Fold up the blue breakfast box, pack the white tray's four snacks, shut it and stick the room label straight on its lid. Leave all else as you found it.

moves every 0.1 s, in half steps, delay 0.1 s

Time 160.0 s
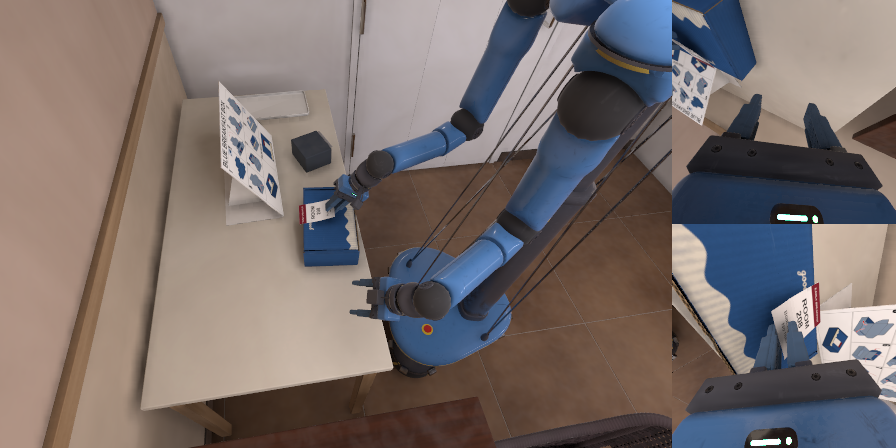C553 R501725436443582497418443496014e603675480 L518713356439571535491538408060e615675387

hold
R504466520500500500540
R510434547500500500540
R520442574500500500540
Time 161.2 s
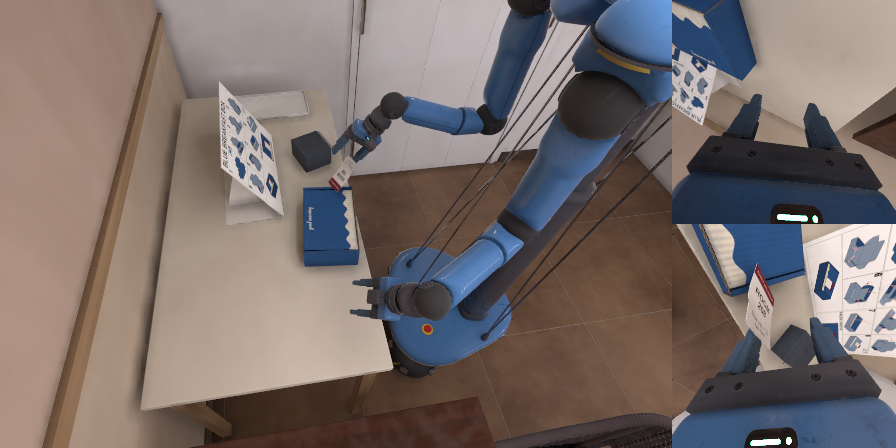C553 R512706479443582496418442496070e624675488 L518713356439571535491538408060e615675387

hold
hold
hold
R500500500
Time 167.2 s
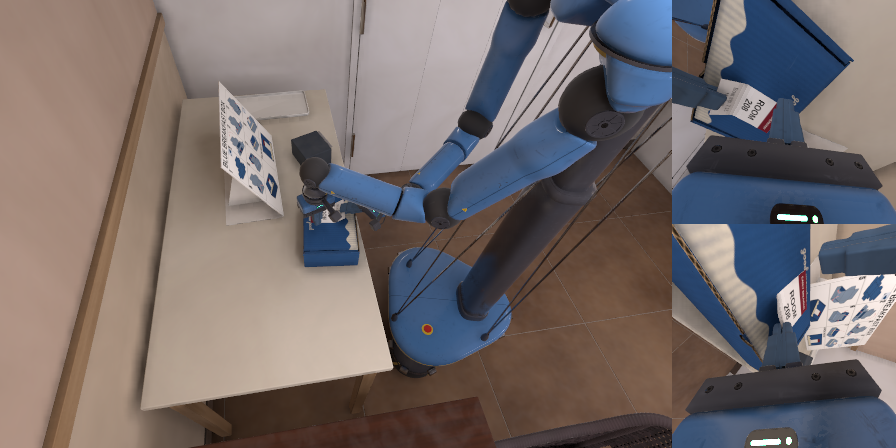C553 R511726437420555524443418496000e610675481 L492722424500600509410504457000e567665393

L498538552488518501500
L500540530
L499532510
L500516500500500500500
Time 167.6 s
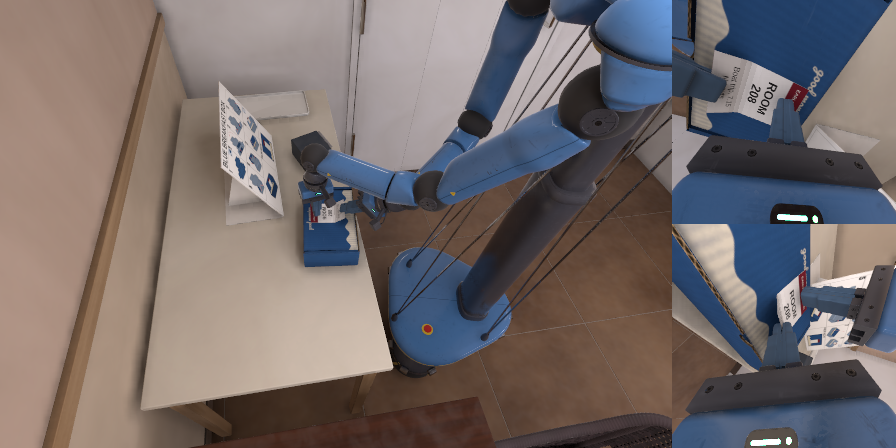C553 R511726437420555523443418496000e610675482 L491729435500600500405500468000e563661401

hold
L500498498
L506486498
L532484503
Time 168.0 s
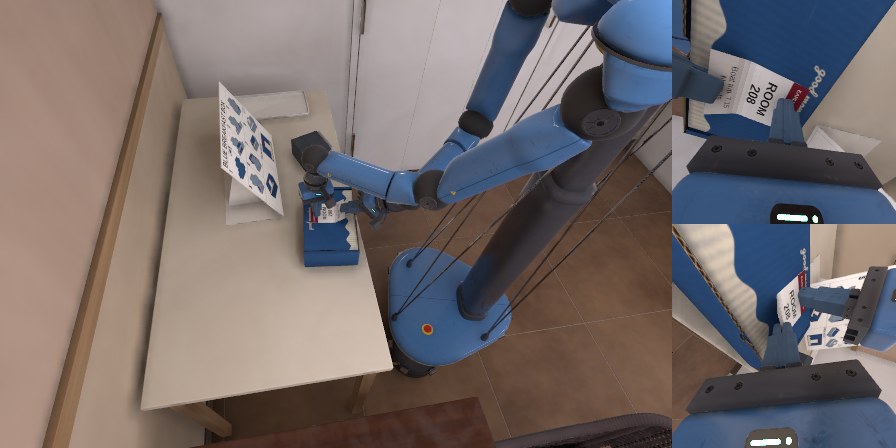C553 R511726437420555523443418496000e610675482 L491729435500600500405500468000e562661401

L556494505
L544514502
R502500500500500500514 L516526499
L502520500
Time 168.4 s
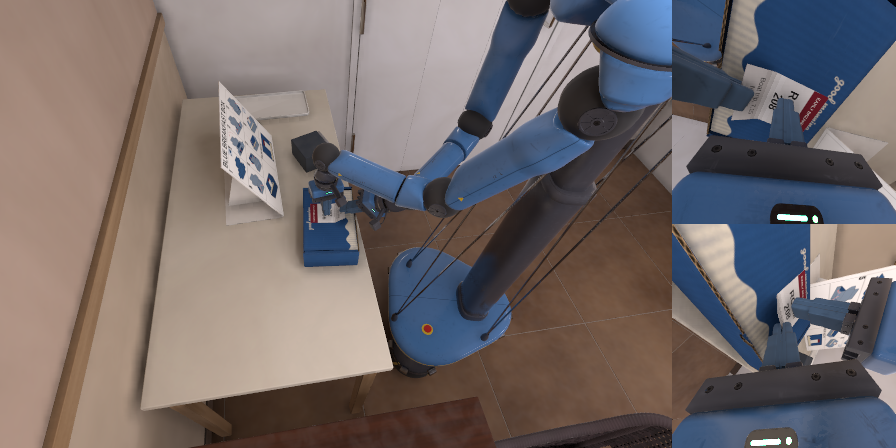C553 R511726437420555523443418496000e610675482 L499729436500600500405500468000e570665399

R498500500 L498514500
hold
hold
hold
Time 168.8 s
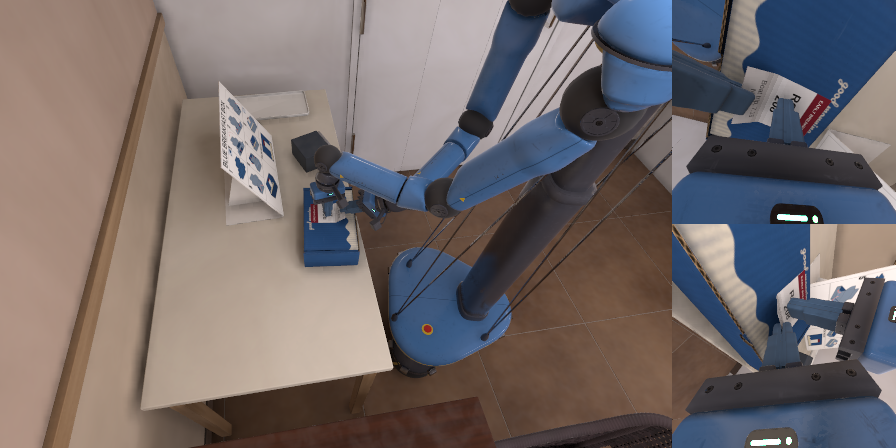C553 R511726437420555523443418496000e610675482 L499730436500600500405500468000e570665399

hold
hold
hold
hold
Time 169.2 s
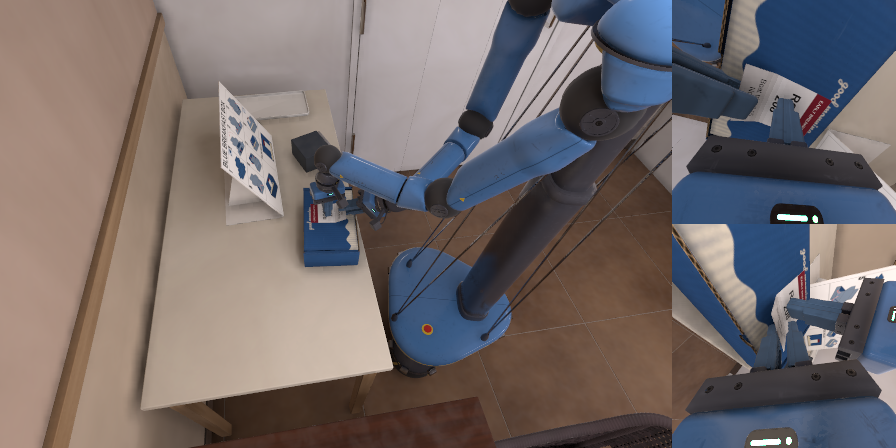C553 R511726437420555523443418496014e610675482 L499730436500600500405500468000e570665399

R498500502
R506492502
R516484501
R522480502
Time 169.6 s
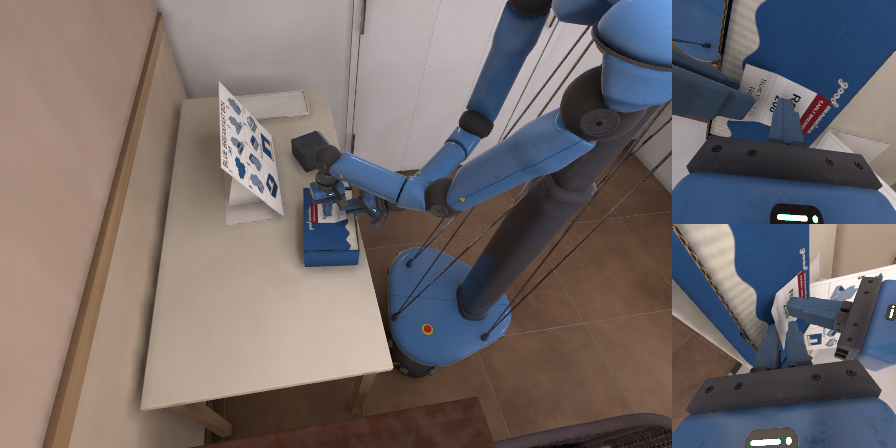C553 R512725437420555523443418496014e611675482 L499730436500600500405500468000e570665399

R526478504
R532474505
R532474505
R518484501
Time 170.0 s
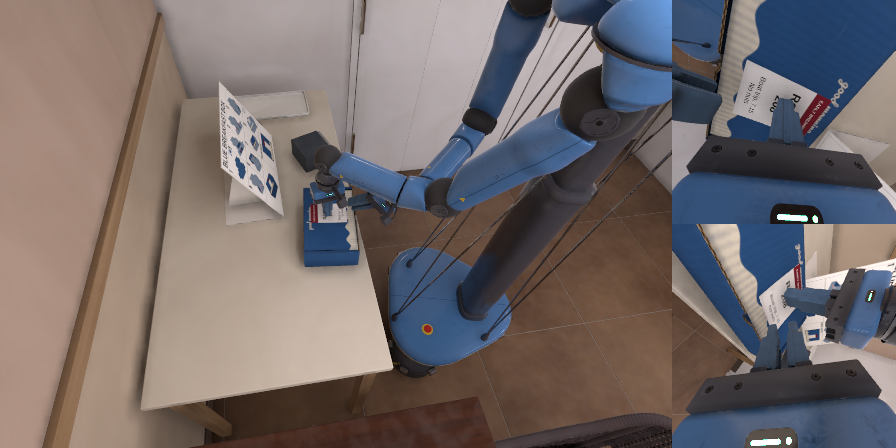C553 R519719438420555523443418496014e614676486 L499730436500600500405500468000e570665399

R504496500
hold
hold
hold
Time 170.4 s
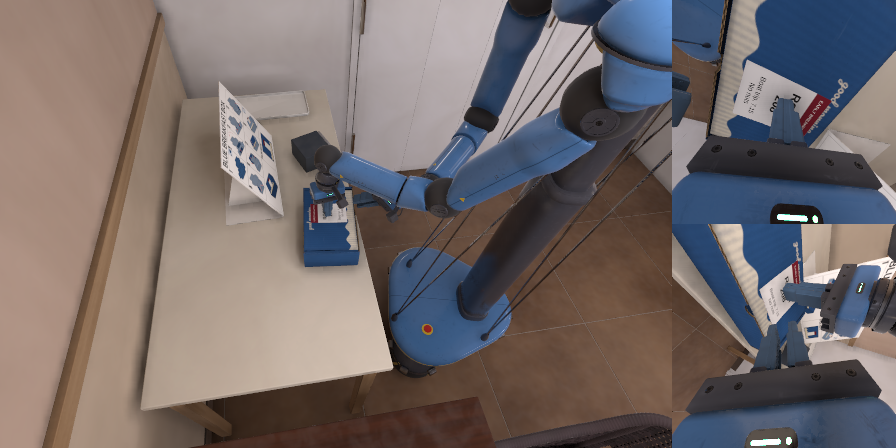C553 R521717438420555523443418496014e616676488 L499730436500600500405500468000e570665399

hold
R496502502
R494502502
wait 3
R497494538500496500540 L500498500
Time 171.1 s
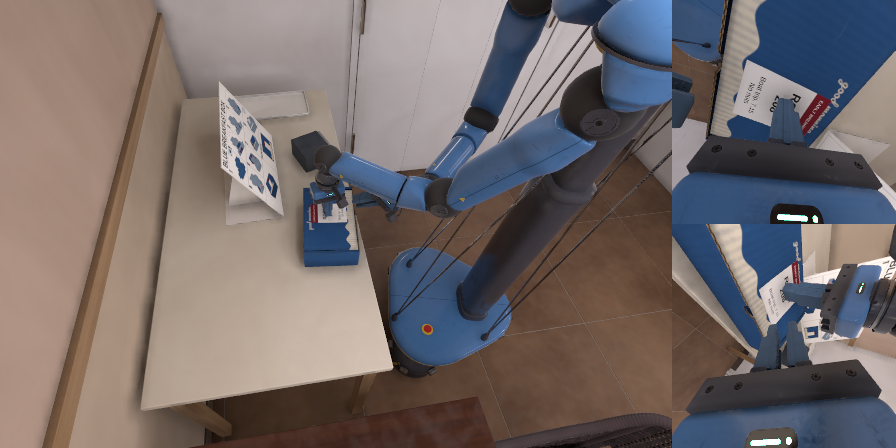C553 R521717438420555523443418496014e615676488 L499730436500600500405500468000e570665399

R496486578500492500540 L502484500
R498482594500492500540 L518482501
R500478592500492500540 L538490503
R501478590500492500540 L552498502
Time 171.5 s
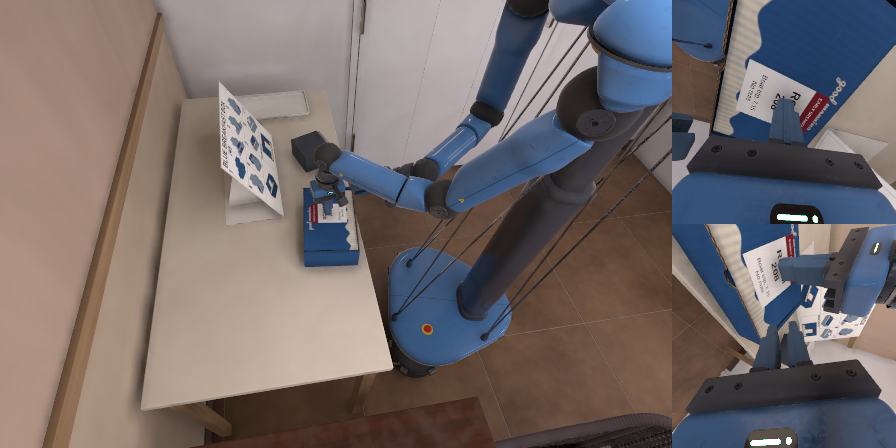C553 R520715452419555520443418494022e624675496 L501728436500600500405500468000e571666398

R501480586500492500533 L552502502
R499482586502492502500 L534518501
R497482584502492502500 L510530499
R498484578500494500500 L498522500
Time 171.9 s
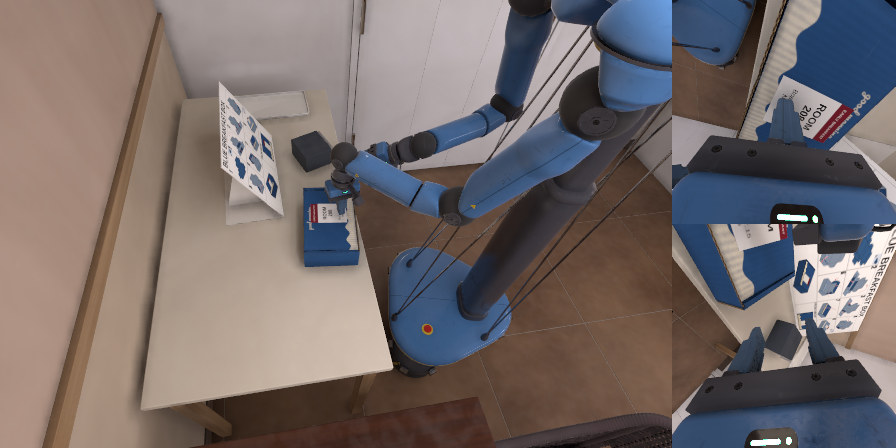C553 R520710473418555514443418489070e642671498 L511730436500600500405500468000e579670396

R496486570500494500500 L498508500
R495488562500494500500 L498496500
R496490554502496500500 L498482500
R499494532502498500500 L498480500
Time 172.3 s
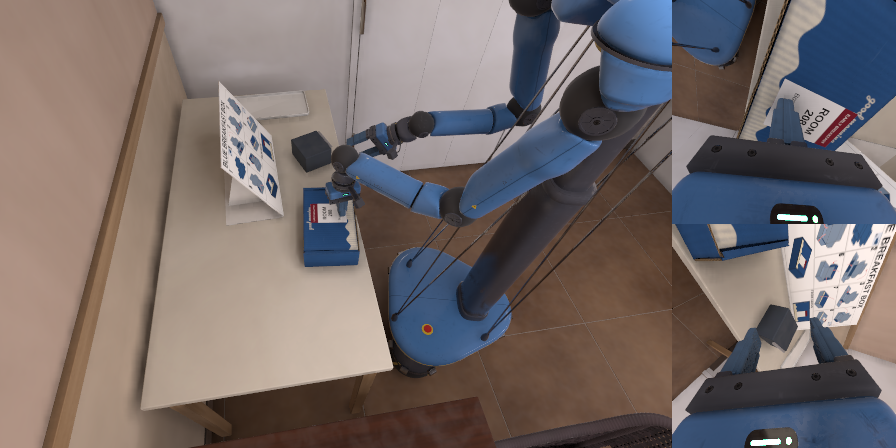C553 R520707487417555510444418488070e647670491 L511730436500600500405500468000e579670396

R501496510
hold
hold
hold
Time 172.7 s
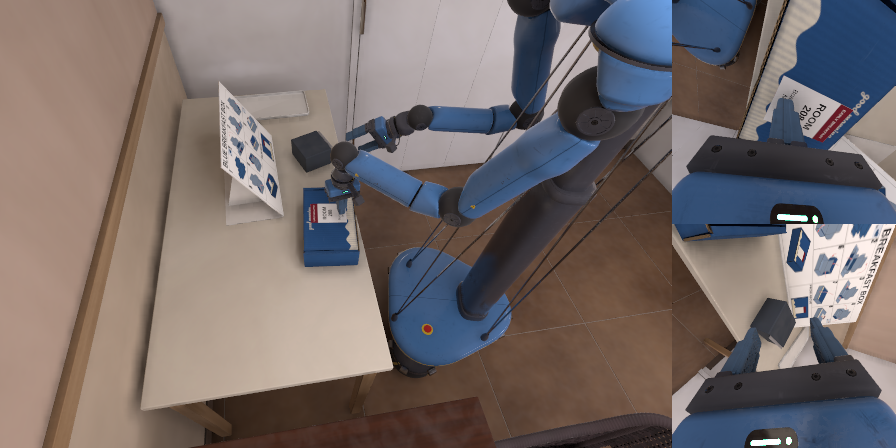C553 R519706491417555509444418486070e648669488 L510727436500600500405500468000e579670396

hold
R500502500
R502502498
hold
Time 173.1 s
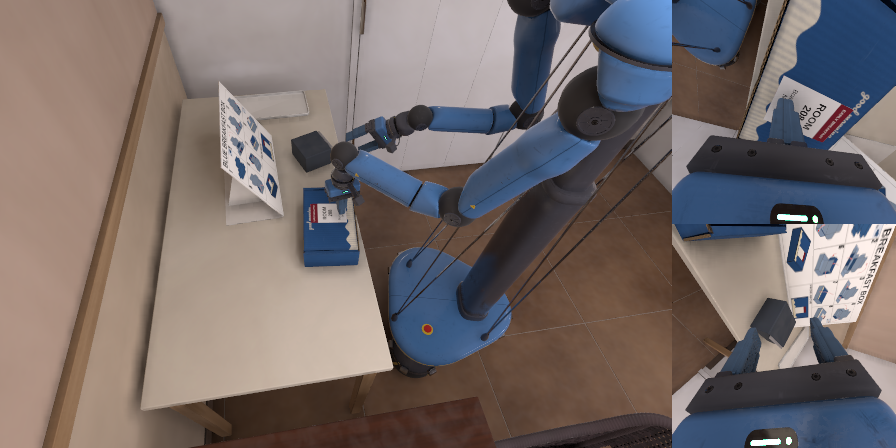C553 R519706491417555509444418486070e648669488 L510727437500600500405500468000e579670396

R502500500
hold
hold
L502470478500500500540
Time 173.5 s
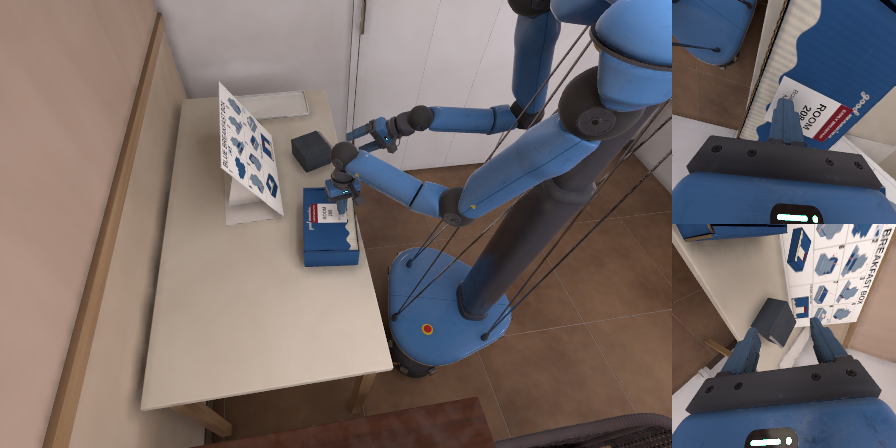C553 R520706491417555509444418486070e648669489 L510727436500600500405500468000e579670396

L502442452500500500540
L504452424500500500540
L508474404500500500540
L509484396500500500540
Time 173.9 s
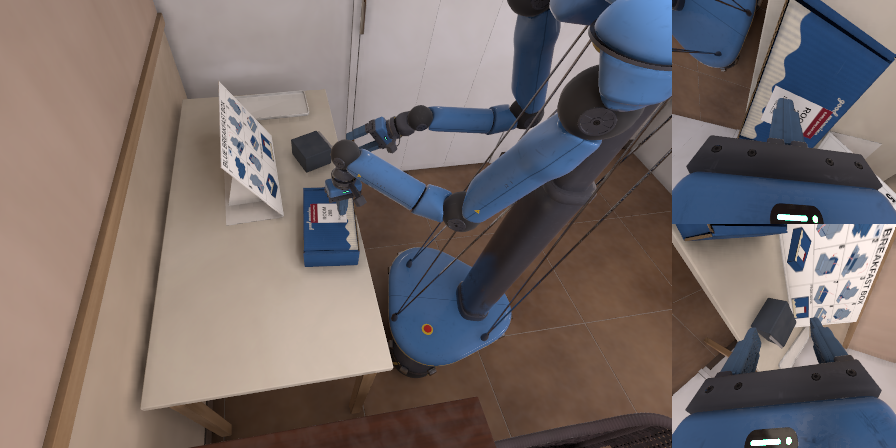C553 R520706491417555509444418486070e648669489 L511719427500600500405500468000e582671392

L507486396500500500540
L506486398498500500540
L506486398498500498531
L507486396
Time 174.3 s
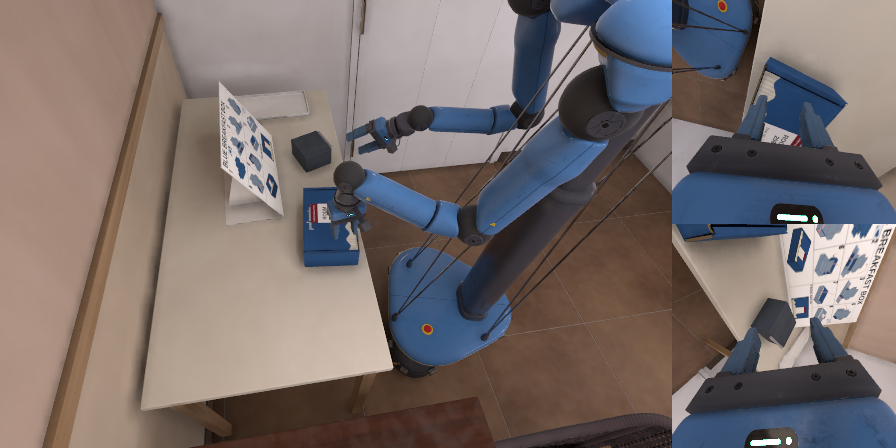C553 R520706491417555509444418486070e648669488 L512715404500600500405500468054e588674384

L507486396
L507484396
L506486404
L505492440
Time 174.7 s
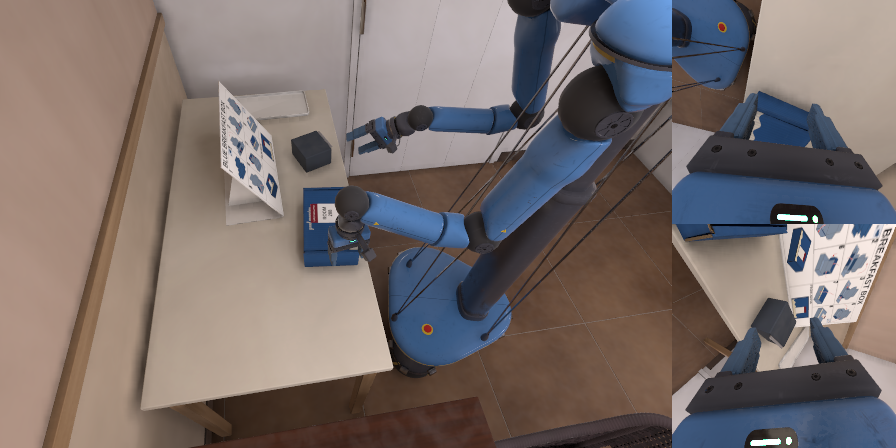C553 R520706491417555509444418486070e648669489 L514712382500600501405501468070e591674380

hold
hold
hold
hold
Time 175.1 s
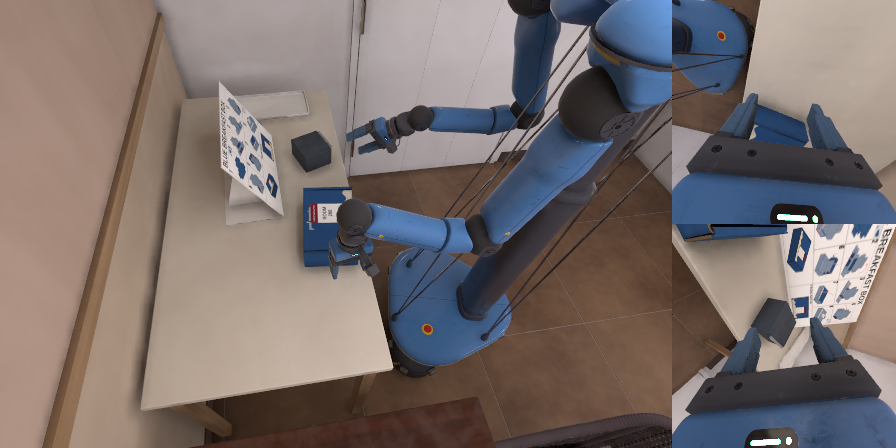C553 R520706491417555509444418486070e648669489 L515711374500600500405500468070e591674379

hold
hold
hold
L500498500
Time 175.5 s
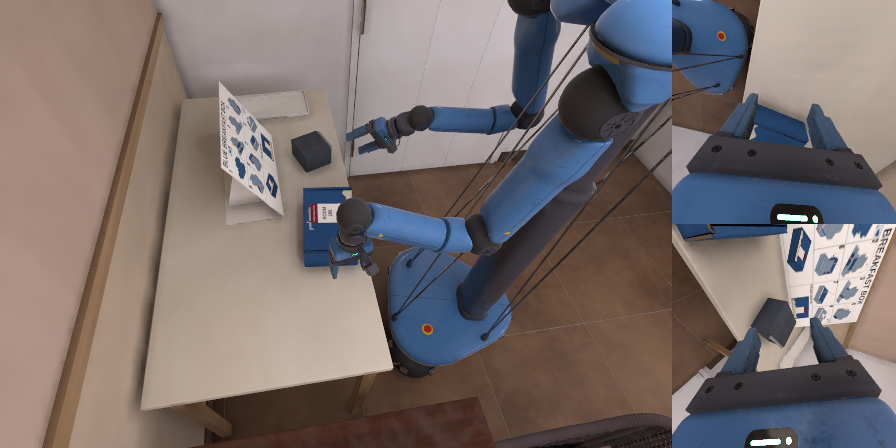C553 R520706491417555509444418486070e648669489 L514711374500600500405500468070e591674379

hold
hold
hold
hold
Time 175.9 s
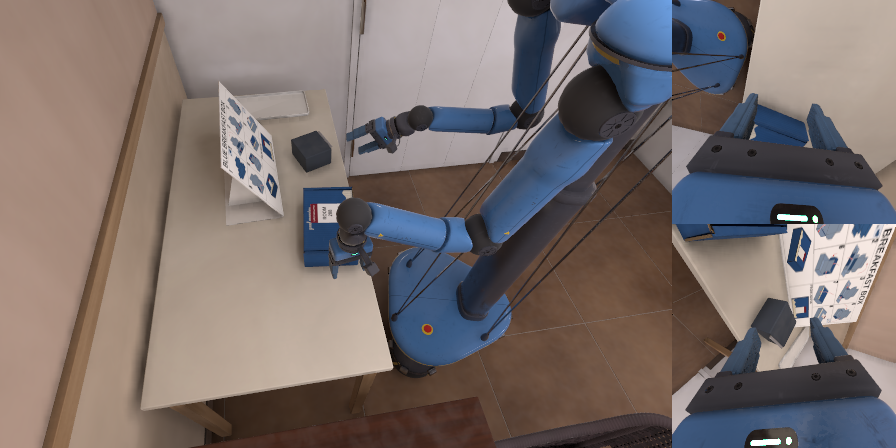C553 R520706491417555509444418486070e648669489 L514711374500600500405500468070e591674379

hold
hold
hold
hold
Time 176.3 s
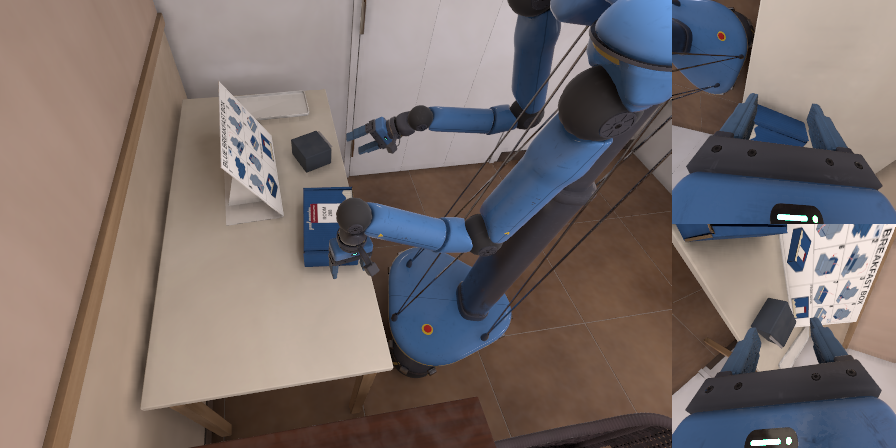C553 R520706491417555509444418486070e648669489 L514711374500600500405500468070e591674379

done
